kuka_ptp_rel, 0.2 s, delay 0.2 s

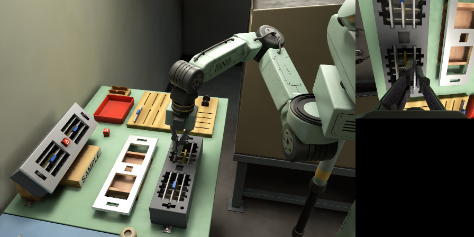R joints 74 108 -71 131 112 -87 -30, 583 -12 68, 10 3 -99, 99 0 10, 3. Torso joints 585. Base. Camera 428 666 706, 18 -78 -61, -98 -21 -2

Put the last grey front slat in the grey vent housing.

PTP_REL {A1 -0.10, A2 -0.37, A3 0.03, A4 0.05, A5 -0.25, A6 -0.28, A7 0.11}
GRIP(0.0)
